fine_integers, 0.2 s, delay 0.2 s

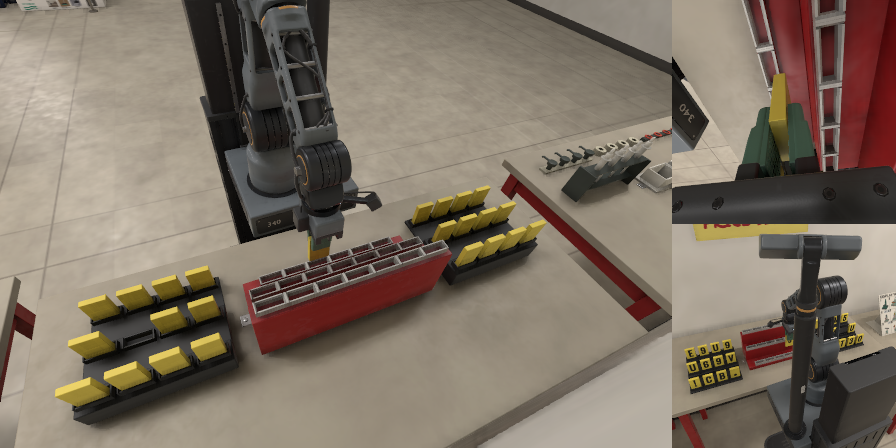R 365 -4 140, 0 -1 -100, 100 -4 0, 11. Base. Camera 730 -173 658, -57 32 -76, 42 91 6
36462,-448,14028,22519,21729,-87,1112,0,0,0

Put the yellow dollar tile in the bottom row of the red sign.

36098,9903,12082,22562,21774,-7,7,0,0,0
